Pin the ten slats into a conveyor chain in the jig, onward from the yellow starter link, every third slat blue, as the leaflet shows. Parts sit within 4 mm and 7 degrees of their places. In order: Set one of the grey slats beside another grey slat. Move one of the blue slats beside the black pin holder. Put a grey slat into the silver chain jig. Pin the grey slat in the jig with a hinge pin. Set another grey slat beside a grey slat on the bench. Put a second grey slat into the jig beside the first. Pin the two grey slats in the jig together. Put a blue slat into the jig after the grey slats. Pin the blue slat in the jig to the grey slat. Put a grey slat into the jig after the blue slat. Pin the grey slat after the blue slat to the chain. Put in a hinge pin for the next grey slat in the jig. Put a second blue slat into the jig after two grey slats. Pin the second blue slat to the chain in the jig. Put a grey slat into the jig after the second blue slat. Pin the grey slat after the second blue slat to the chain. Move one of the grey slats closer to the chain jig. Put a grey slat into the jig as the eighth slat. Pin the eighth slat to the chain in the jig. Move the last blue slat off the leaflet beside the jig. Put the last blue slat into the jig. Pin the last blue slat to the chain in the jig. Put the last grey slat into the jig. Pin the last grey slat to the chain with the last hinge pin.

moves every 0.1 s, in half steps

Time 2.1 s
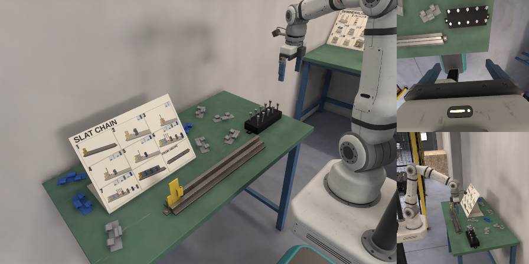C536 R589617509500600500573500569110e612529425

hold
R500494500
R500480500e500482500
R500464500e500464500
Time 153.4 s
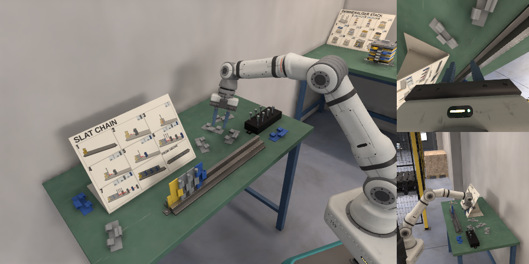C536 R517662492474591469594517471036e598588448

R540520621478556506500
R541518623478556506500
R541520623478554506500
R541522623478552504500
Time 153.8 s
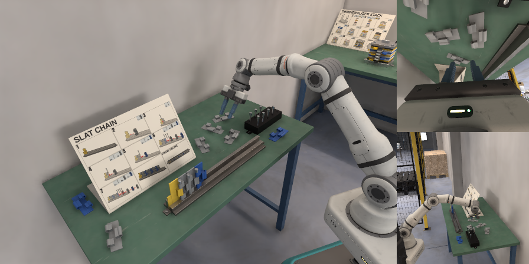C536 R525666518457584468573512433036e603596463

R539524623480550505500
R538526620482546505500
R533530606484540504500
R526534588489532503500
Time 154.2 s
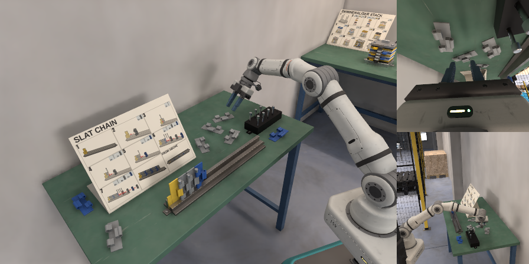C536 R533671543444578473547502412036e607609478

R512536555493522504500
R499536527495514503500
R494528509
R494518500
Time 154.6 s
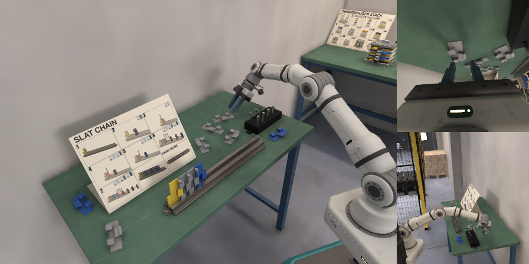C536 R534678551440576476536499407036e608616483

R497508497
hold
R498500499
hold
hold
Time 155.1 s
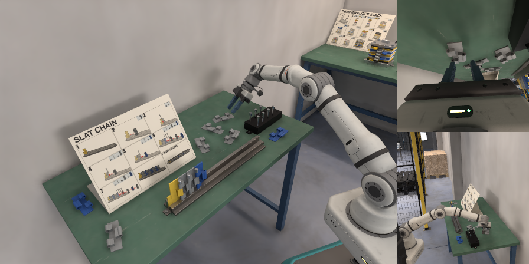C536 R534680551440576476536499407036e608617483

hold
R488510497
R477520494
R470528490
R472528488502498499500
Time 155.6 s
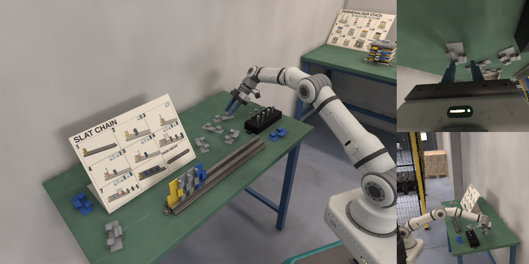C536 R530683550440576476536499407036e605618483

R476526489
R479524492
R485518496
R490512497
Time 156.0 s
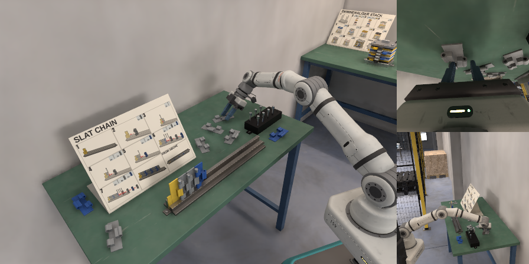C536 R525688548441577476537500407036e603621483

R494506498
hold
hold
R502498501500500500464
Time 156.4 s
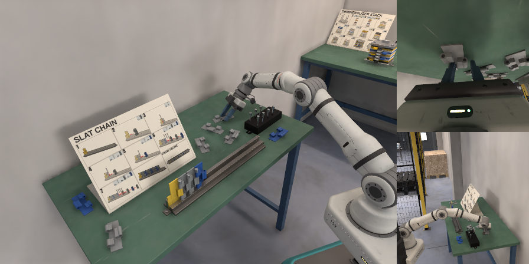C536 R524689548441577477537500407036e602621483

hold
R500500500
hold
hold
hold
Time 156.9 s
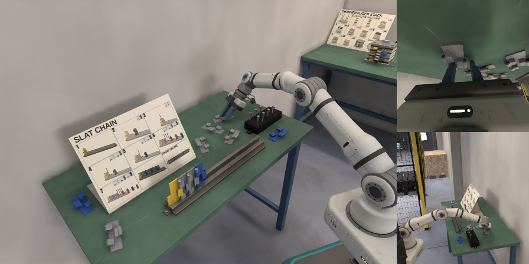C536 R524689548441577477537500407029e602621483

hold
hold
hold
hold
R501480498
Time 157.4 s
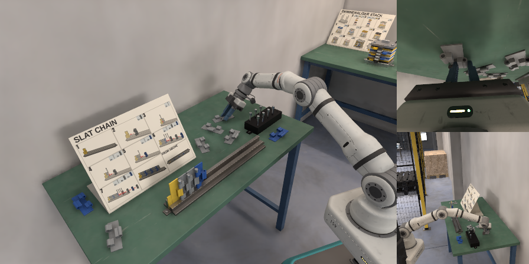C536 R524689548441577477537500407022e602621483

R501458498
R502434494506496500500
R500422484513488497500
R499410456527476493500
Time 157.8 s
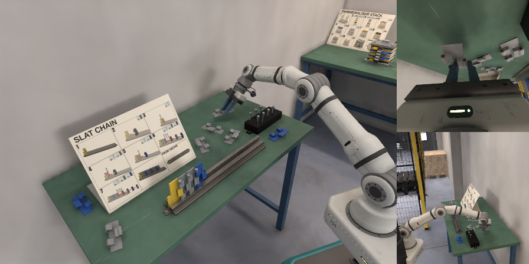C536 R525677546442578478541504409022e603615479

R498412429538468492500
R495430403544464489500
R495456389547460488500
R496476385547458486500
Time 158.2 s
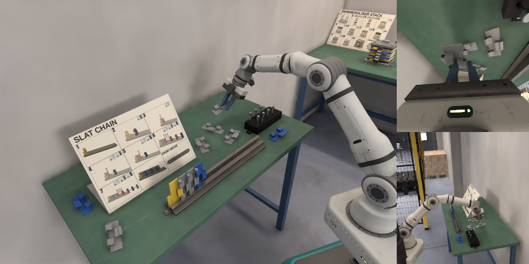C536 R524664531451586488560524424022e605592460

R496484385547458488500
R495490389549458488500
R494494391549458488500
R494496393549458486500
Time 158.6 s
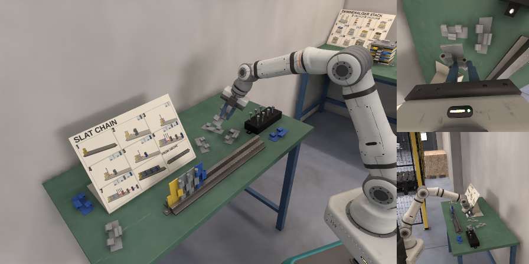C536 R523661504460591509583541463022e610577437

R494496393549458486500
R492496392547458488500
R492496392547460488500
R491498394546460490500
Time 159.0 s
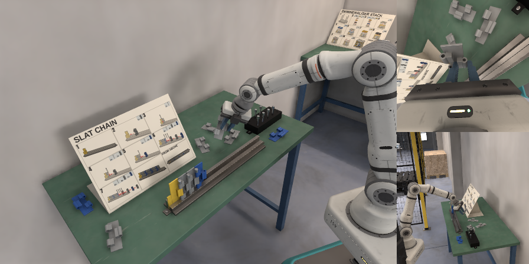C536 R522660484462588528592540500022e616570420

R489498394544460489500
R491498396542462489500
R490500398542464491500
R490504392542464491500
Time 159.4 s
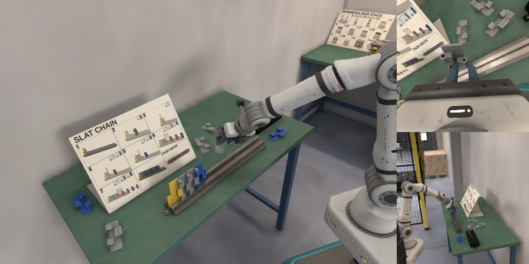C536 R520660459457578546588524541022e622567409

R487508389542464491500
R479522407538468492500
R474536437529474491500
R471538476520482495500
